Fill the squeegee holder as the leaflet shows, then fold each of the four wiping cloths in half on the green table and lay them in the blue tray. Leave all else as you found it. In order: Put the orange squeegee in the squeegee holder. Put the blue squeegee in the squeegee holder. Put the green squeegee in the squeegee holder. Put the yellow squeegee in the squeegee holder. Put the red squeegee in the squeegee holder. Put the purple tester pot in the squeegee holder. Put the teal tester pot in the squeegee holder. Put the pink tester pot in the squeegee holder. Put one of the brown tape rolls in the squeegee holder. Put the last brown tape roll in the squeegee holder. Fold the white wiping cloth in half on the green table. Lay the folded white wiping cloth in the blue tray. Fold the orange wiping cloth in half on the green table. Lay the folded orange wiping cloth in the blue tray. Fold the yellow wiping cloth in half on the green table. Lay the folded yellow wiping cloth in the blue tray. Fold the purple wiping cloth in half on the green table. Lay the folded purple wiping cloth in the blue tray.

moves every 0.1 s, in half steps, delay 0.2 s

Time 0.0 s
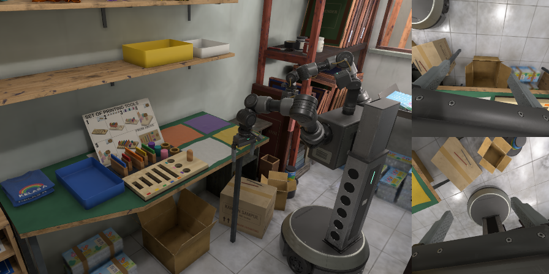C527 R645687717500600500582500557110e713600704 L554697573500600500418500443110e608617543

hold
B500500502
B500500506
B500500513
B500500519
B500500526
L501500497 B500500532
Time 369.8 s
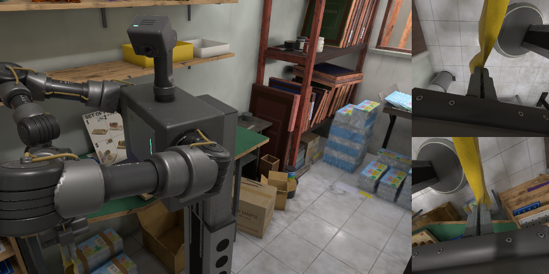C527 R387668435500600500415500447003e351573474 L414668393500600500585500553003e436574340

B500500437
B500500432
R499500503 L499500503 B500500428
B500500424
B500500421
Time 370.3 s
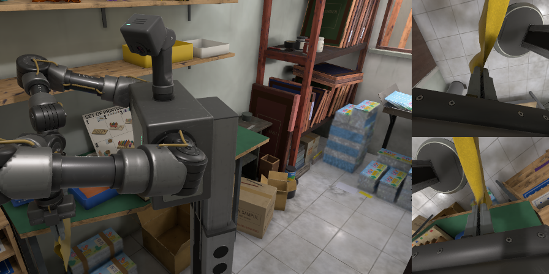C527 R383668458500600500405500468003e356573503 L399668411500600500595500532003e410574354

R501498502 B500500418
B500500418
B500500417
B500500419
B500500420
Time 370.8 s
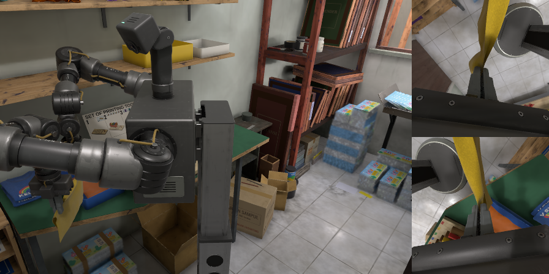C527 R386668489500600500400500498003e373573540 L387668439500600500600500503003e380574381

B500500423
B500500426
B500500432
B500500438
B500500444
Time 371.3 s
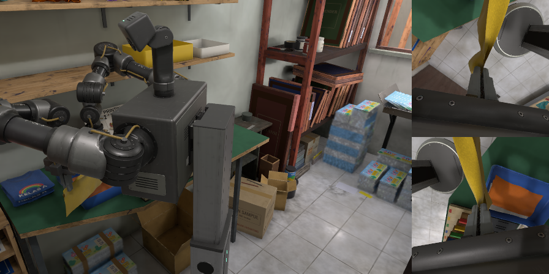C527 R397668516500600500404500527003e400573569 L383668468500600500596500474003e360574415

B500500450
B500500457
B500500466
R499500498 B500500475
L499500496 B500500483
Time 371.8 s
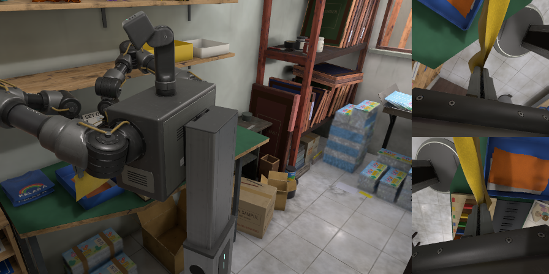C527 R409668532500600500410500545003e423573584 L386668487500600500590500456003e353574442

R499500496 L498500494 B501500492
hold
hold
hold
hold
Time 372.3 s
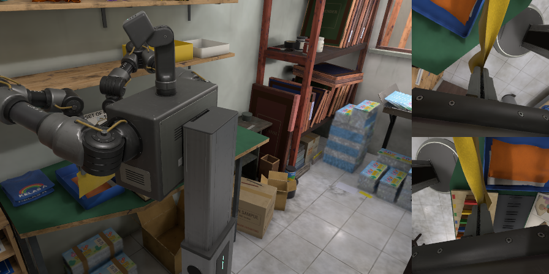C527 R411668535500600500412500548003e429573587 L387668491500600500588500452003e351574449

hold
hold
hold
hold
hold
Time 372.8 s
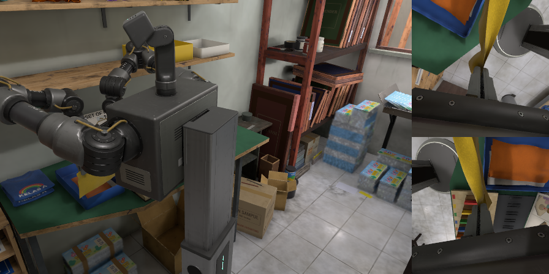C527 R411668535500600500412500548003e429573587 L387668491500600500588500452003e351574448

hold
hold
hold
hold
hold
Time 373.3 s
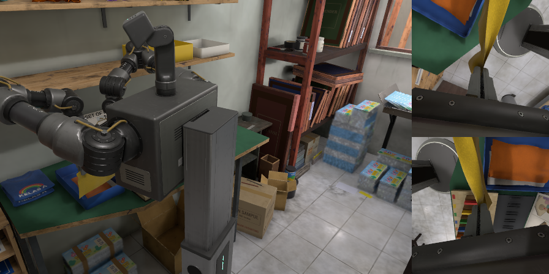C527 R411668535500600500412500548003e429573587 L387668491500600500588500452003e351574448

R496500501500498500500 L500500500500498500500
R491502506502496499500 L500502500502496499500
R487502510501492497500 L501502502502492499500
R481502512503488497500 L501504502504490499500
R475504514504484499500 L499504503504486499500
R472506515506482498500 L500504504506482498500
